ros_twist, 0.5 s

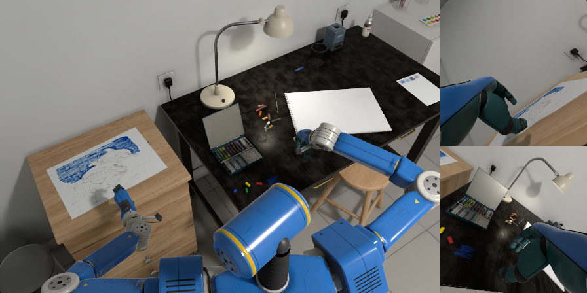R 551 -264 182, 0 0 -100, 100 0 0, 47, tips 15 16 125, 21 77 125, 4 78 125. L 576 419 61, 74 24 -63, -55 -34 -76, 23, tips 15 -20 124, 15 -73 125, 6 -44 74. Base. Camera -281 170 1252, 65 -10 -75, -17 -98 -2

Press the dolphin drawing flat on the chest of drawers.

right_twist: {linear: {x: 0.000, y: 0.001, z: 0.000}, angular: {x: 0.00, y: 0.00, z: 0.00}}
right_gripper: {position: 0.047}
right_thumb: {thumb_x: 0.000, thumb_y: 0.000, thumb_z: 0.000}
right_index: {index_x: 0.000, index_y: 0.000, index_z: 0.000}
right_middle: {middle_x: 0.000, middle_y: 0.000, middle_z: 0.000}
left_twist: {linear: {x: -0.043, y: -0.018, z: 0.073}, angular: {x: 0.12, y: 0.23, z: -0.05}}
left_gripper: {position: 0.023}
left_thumb: {thumb_x: 0.000, thumb_y: 0.000, thumb_z: 0.000}
left_index: {index_x: 0.000, index_y: 0.000, index_z: 0.000}
left_middle: {middle_x: 0.000, middle_y: 0.000, middle_z: 0.000}
cmd_vel: {linear: {x: 0.000, y: 0.000}, angular: {z: 0.000}}
